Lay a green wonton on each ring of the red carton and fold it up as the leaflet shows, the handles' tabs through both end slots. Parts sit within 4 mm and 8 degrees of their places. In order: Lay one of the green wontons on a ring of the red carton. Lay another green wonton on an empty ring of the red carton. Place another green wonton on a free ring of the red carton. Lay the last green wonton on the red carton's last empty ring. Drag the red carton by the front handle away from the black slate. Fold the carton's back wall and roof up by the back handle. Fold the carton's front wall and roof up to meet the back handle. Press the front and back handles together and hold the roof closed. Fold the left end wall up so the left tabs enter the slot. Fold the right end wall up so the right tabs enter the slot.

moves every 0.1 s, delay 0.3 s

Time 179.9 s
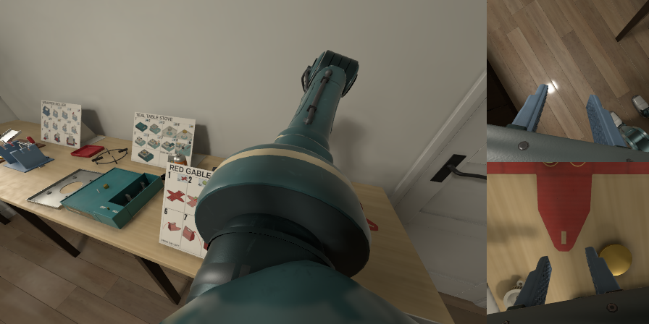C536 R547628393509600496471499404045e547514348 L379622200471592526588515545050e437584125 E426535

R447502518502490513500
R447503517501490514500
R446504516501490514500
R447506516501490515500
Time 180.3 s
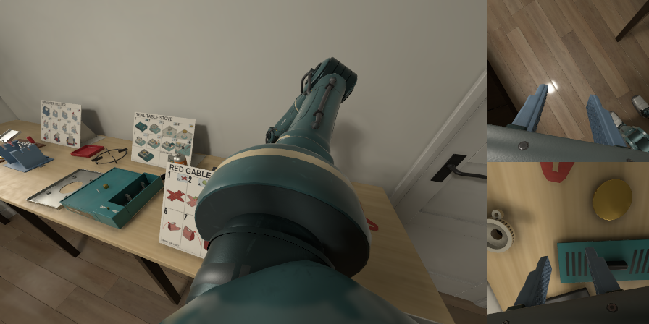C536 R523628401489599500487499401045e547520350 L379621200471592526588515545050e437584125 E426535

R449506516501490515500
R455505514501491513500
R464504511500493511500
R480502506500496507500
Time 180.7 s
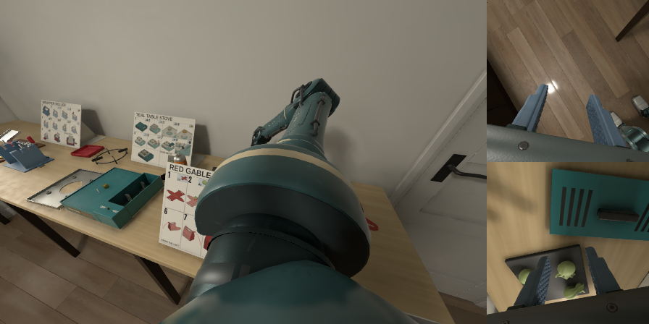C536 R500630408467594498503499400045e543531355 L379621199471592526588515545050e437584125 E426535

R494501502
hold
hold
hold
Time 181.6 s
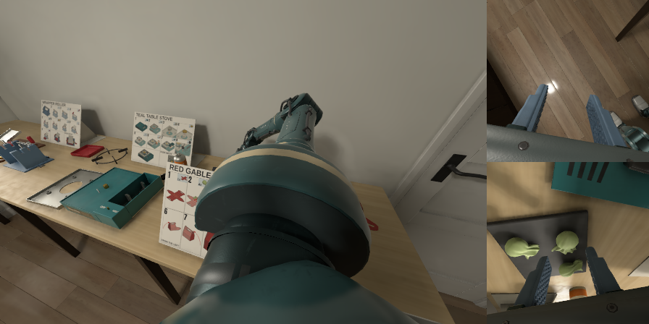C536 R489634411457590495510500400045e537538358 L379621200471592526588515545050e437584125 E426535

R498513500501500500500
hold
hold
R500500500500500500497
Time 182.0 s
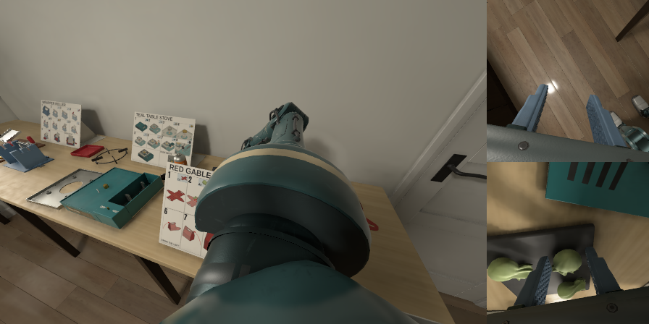C536 R487644410458591496510500400045e531544360 L379621199471592526588515545050e437584125 E426535

R500500500500500500496
hold
R500499500500500500497
hold
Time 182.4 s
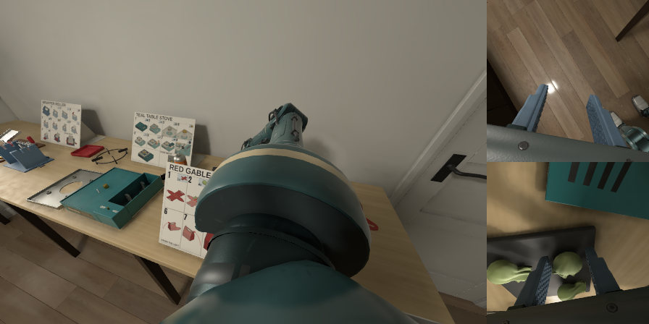C536 R487644410458591496510500400041e531544360 L379621199471592526588515545050e437584125 E426535

R500500500500500500497
hold
R500500500500500500497
hold
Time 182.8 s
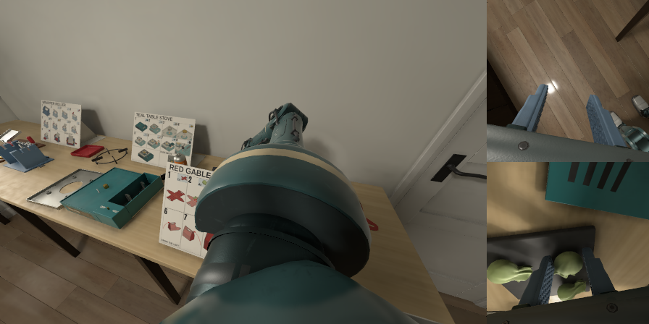C536 R487644410458591496510500400035e531544360 L379621200471592526588515545050e437584125 E426535

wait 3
R502484499501498499500
R506469498502496498500
R512468495505492496500e526480490
R517476492507487495500
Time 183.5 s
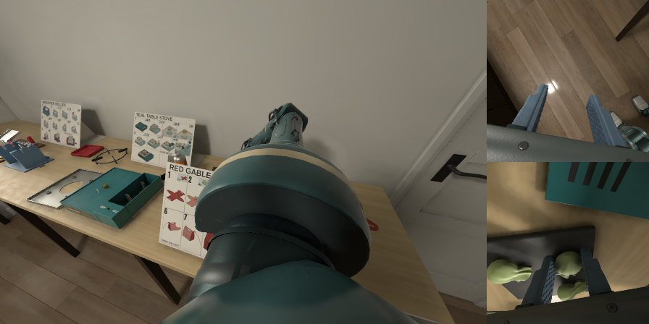C536 R487642410459591496511501401033e533542359 L379621199471592526588515545050e437584124 E426535

R518483492507484494500
R519488492507484493500
R519491491507484494500
R520493491506484494500
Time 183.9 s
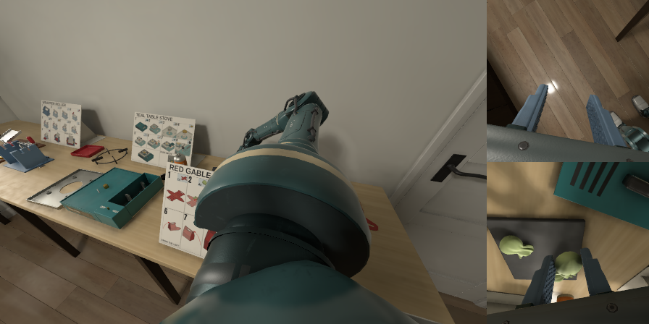C536 R494630407466594498529508405033e543534355 L379621199471592526588515545050e437584125 E426535

R520495492505484494500
R520496492505483494500
R520497492505483494500
R520497492505484494500
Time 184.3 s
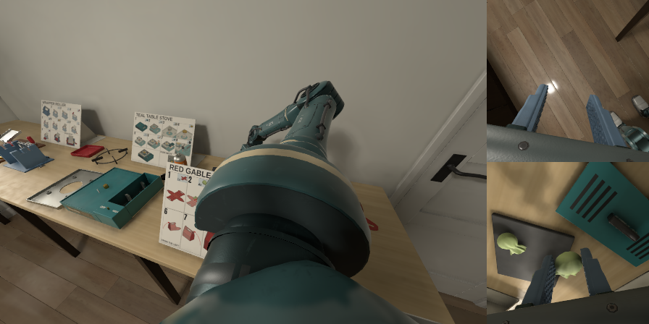C536 R503627404475597500552513416033e548528352 L379621200471592526588515545050e437584125 E426535

R520498492505484494500
R520498491504483494500
R520499491503483494500e509494492
R520499492503483494500
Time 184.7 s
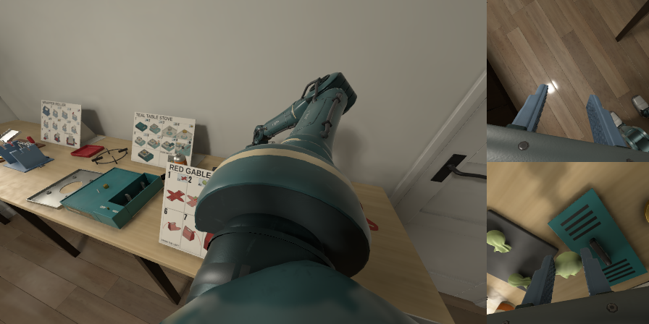C536 R512626400483599502573514433033e551523348 L379621200471592526588515545050e437584125 E426535

R520499492502482494500
R521499492501482494500
R521499492501483495500
R521500492501483495500
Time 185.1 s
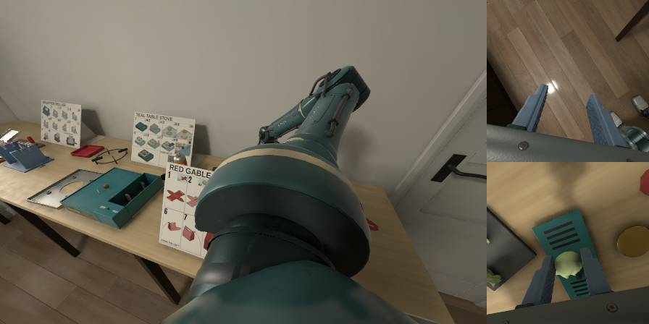C536 R520625396491600503589509456033e554521345 L379621200471592526588515545050e437584125 E426535

R521500492500483494500
R521500492500483494500
R520500493500483495500
R521500493499483495500e508499493
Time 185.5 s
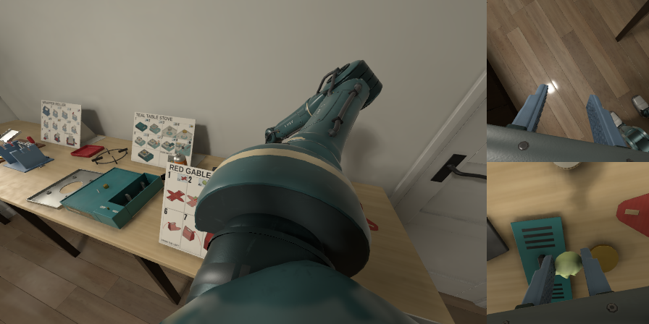C536 R530625393498600503598502481033e557518342 L379621200471592526588515545050e437584125 E426535

R521500492499482494500
R521500492499482494500
R520500492498483495500
R521500492497483495500
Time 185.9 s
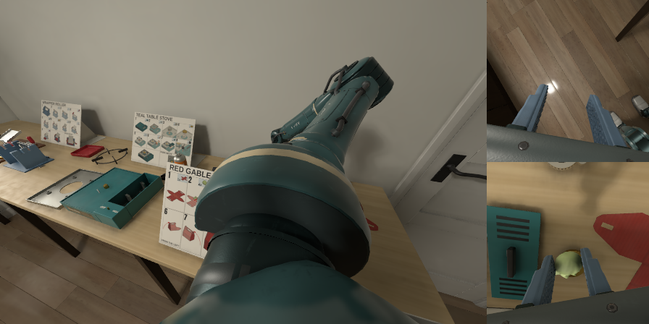C536 R539625390505600503599494508033e560517339 L379622199471592526588515545050e437584125 E426535

R521501492497483495500
R520501491497483495500
R520501491497483495500
R520501491496482495500
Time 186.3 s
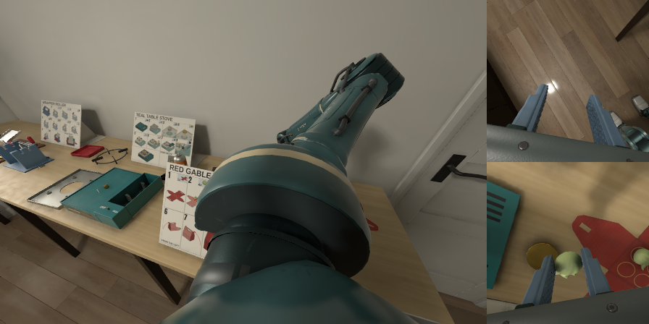C536 R548625386512599501593488535033e561515337 L379622199471592526588515545050e437584125 E426535

R520502490495483495500e505500495
R520502490495483495500
R520502490495483495500
R520502490494484495500
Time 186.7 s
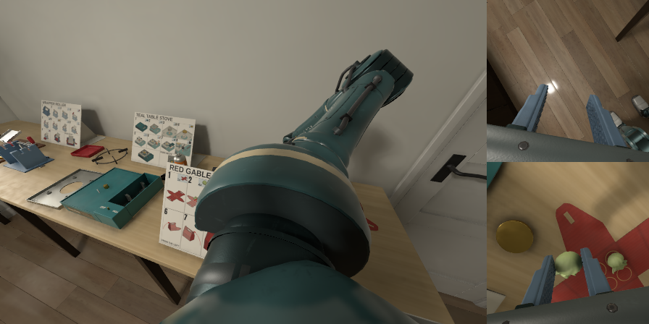C536 R557626382519598500579485559033e563515335 L379622200471592526588515545050e437584125 E426535

R520503490493484495500
R520504490493484495500
R519506489493484495500
R519507489493484495500
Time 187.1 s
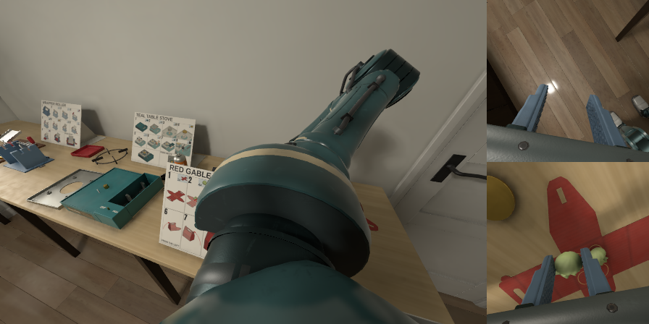C536 R566627377527596497560486579033e563514334 L379622200471592526588515545050e437584125 E426535

R519510489493484495500
R519512489492484495500e499508505
R517515489492485495500
R515515490493487496500
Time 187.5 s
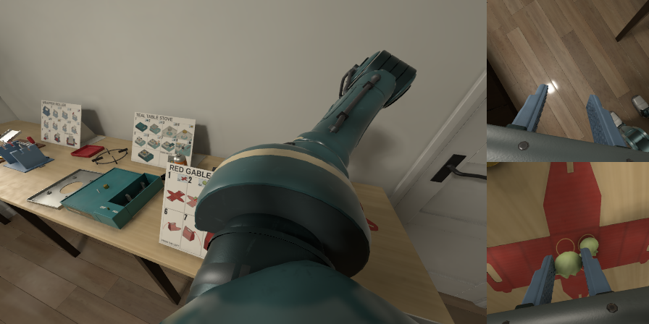C536 R575630372535594494538492592033e562515336 L379622200471592526588515545050e437584125 E426535

R509509494495492497500
R502503498
R500500499
hold
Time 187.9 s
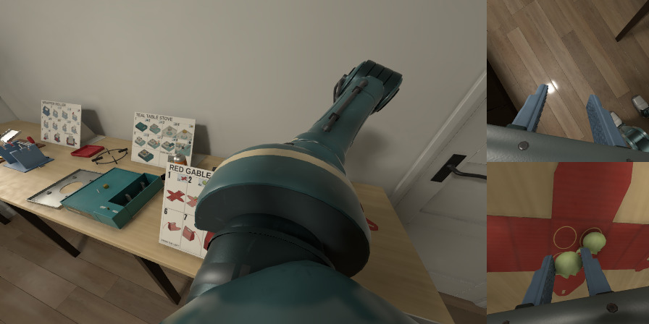C536 R581636369541591492520500598033e561519338 L379622199471592526588515545050e437584125 E426535

hold
hold
R498512500501497500500
R497523500501494500500
R498523501
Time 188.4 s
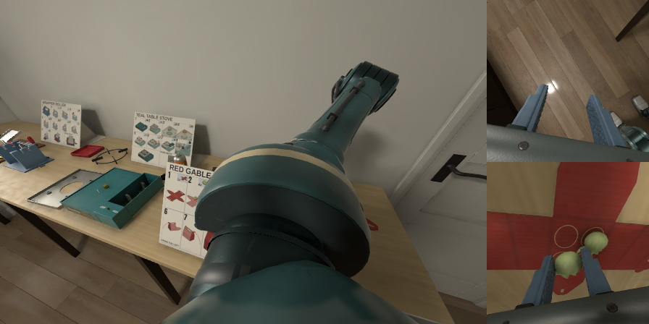C536 R581636368542590491520500598033e561519339 L379622199471592526588515545050e437584125 E426535

R500516502500498500500
R501508501
R500502500
hold
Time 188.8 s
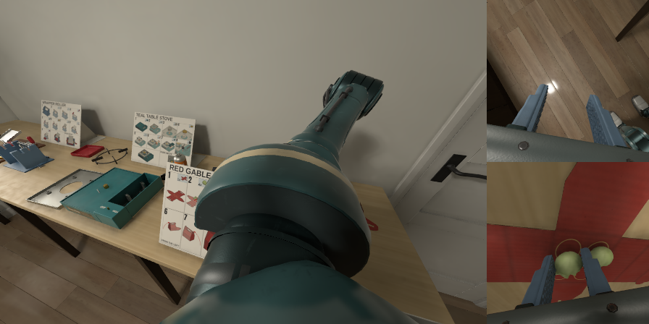C536 R580644368542591494514500599033e558524344 L379622199471592526588515545050e437584125 E426535

hold
R500501500
R501502500500500500505
hold
R499499500
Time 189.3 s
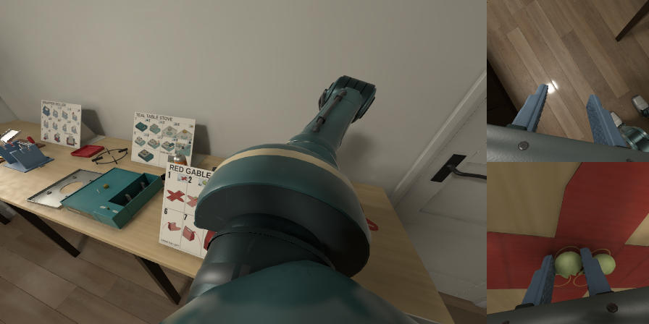C536 R580645369542591495513500599033e557525344 L379622199471592526588515545050e437584125 E426535

R497489500e506493493
R494479501e508484488
R486474507501496501500e506481488
R476475514502492502504e503482490
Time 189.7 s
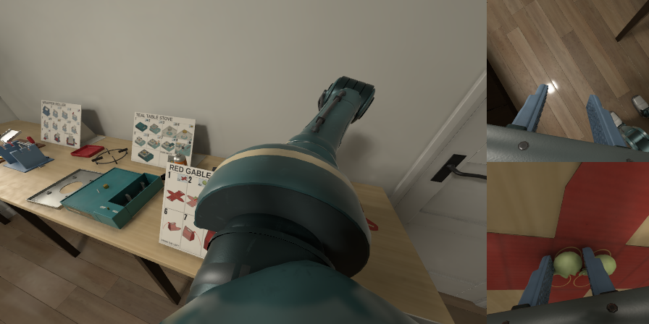C536 R580645369542591495513500599038e558524343 L379622199471592526588515545050e437584125 E426535

R466480522503488504500e500487494
R459486527504484505503e498493498
R456489530505483505500e497497501
R455490530505483504500e496501504
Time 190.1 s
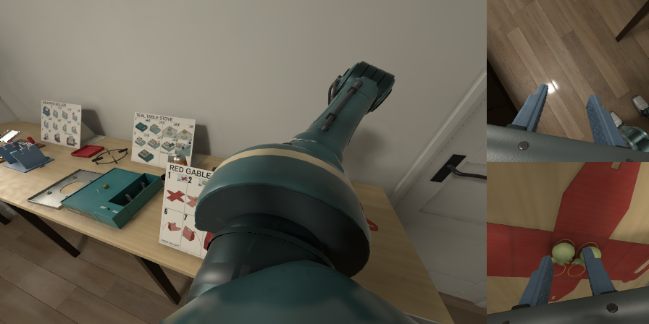C536 R572634373540592500505498600042e560517339 L379622200471592526588515545050e437584125 E426535

R454491530504482503500e494504507
R453493530503482503500e492507510
R453495530502483502500e491510512
R454497530502483501503e488513515
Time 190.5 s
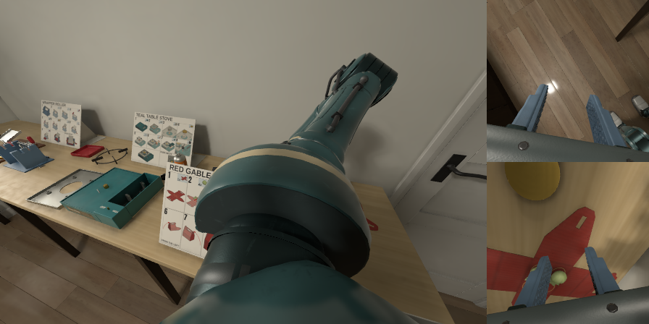C536 R553629386532594516479490597044e558516340 L379622200471592526588515545050e437584125 E426535

R454499530501483500500e485516517
R454500530501483499500e482518518
R453502530501483498500e480521518
R455503529501483496500
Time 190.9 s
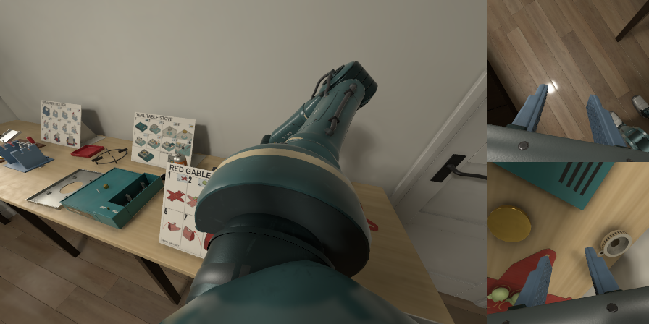C536 R532628400524594526455487588047e553522347 L379622199471592526588515545050e437584125 E426535

R455504529500484495500
R455505529500484494500
R455506529501484494500
R457507528501485493500
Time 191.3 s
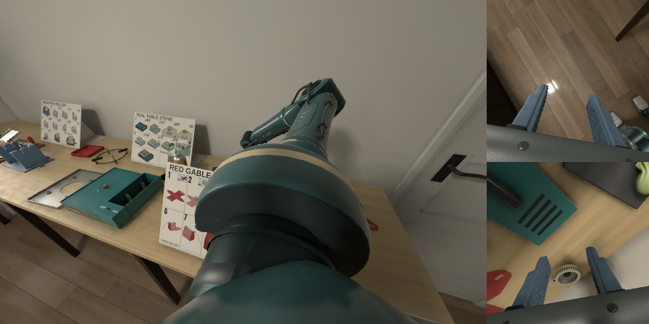C536 R512628413520593532433489573047e542532355 L379622200471592526588515545050e437584125 E426535

R462506525501487493500
R470505520500489495500
R484502511
R495500503501498499500
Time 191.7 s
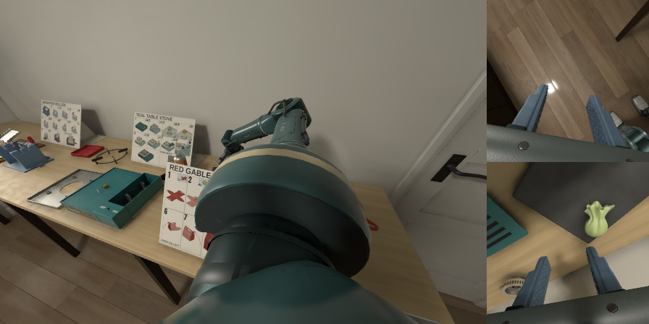C536 R492631425521591536417497556047e527545361 L379622199471592526588515545050e437584125 E426535

hold
hold
R504514507500500500497
R507527512500500500496
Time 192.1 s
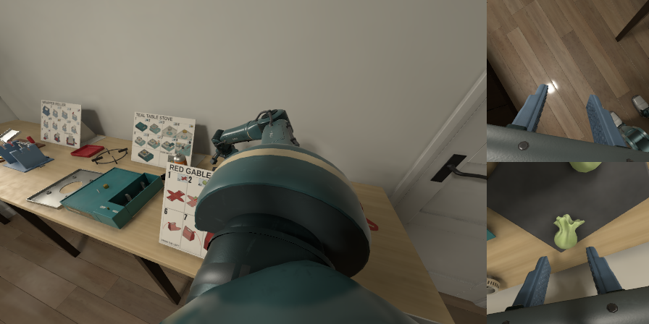C536 R486632429522590538413500549047e523548362 L379622199471592526588515545050e437584125 E426535

R506529509
R503522503
R501512500
hold
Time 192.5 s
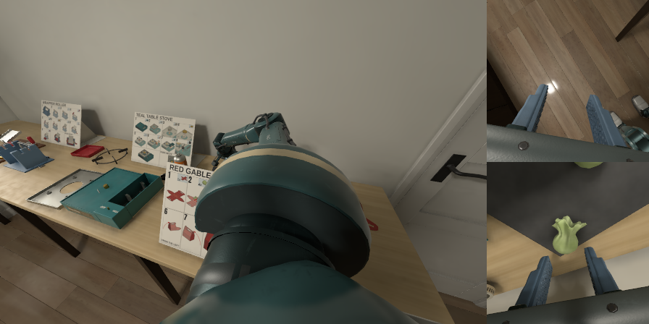C536 R488639432522590538413500549043e519553362 L379622199471592526588515545050e437584125 E426535

hold
R500500500501500500497
R500500500501500500496
hold
